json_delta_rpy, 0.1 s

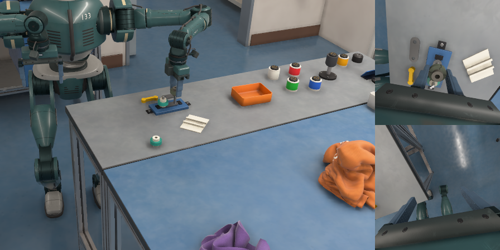R 397 -127 163, 0 0 -100, 0 -100 0, 110. L 388 353 71, -1 0 -100, 98 18 -1, 39. Base. Camera 1921 -154 954, -79 29 -54, 30 95 7

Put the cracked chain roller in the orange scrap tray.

{"left": {"position": {"x": 0.2, "y": 11.4, "z": 6.8}, "grip": 0.00}}
